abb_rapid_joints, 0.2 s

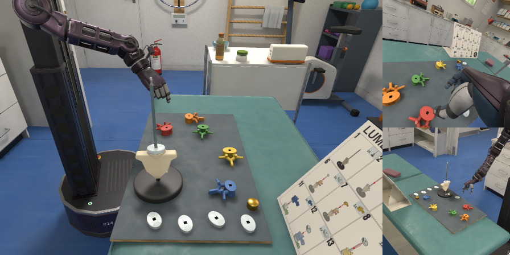R joints -29 26 -3 101 -18 -47 97, 301 -329 167, 27 15 -95, 48 -88 0, 28, tips 13 12 105, 12 67 105, 5 36 62, -8 34 55, -18 33 50. Torso joints 892. Base. Camera 211 -1105 525, 21 82 -53, 97 -23 2
MoveAbsJ [-28.6,25.6,-2.7,100.8,-18.0,-47.5,96.9], vmax, fine, tool0;
g_MoveTo 27.6;
Set_thumb [12.6,11.6,104.7];
Set_index [12.3,67.2,105.1];
Set_middle [5.5,36.5,62.4];
Set_ring [-8.5,34.2,55.2];
Set_little [-18.4,33.4,49.7];
Set_torso [892.2];
Set_base [0.0,0.0,0.0];

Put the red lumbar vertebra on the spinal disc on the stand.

MoveAbsJ [-28.9,26.1,-2.8,101.6,-17.6,-48.1,97.1], vmax, fine, tool0;
g_MoveTo 27.3;
Set_thumb [12.5,11.5,104.7];
Set_index [12.3,67.8,105.1];
Set_middle [4.7,37.0,62.6];
Set_ring [-8.5,34.3,54.9];
Set_little [-18.3,33.4,49.8];
Set_torso [872.2];
Set_base [-0.2,-0.1,0.0];
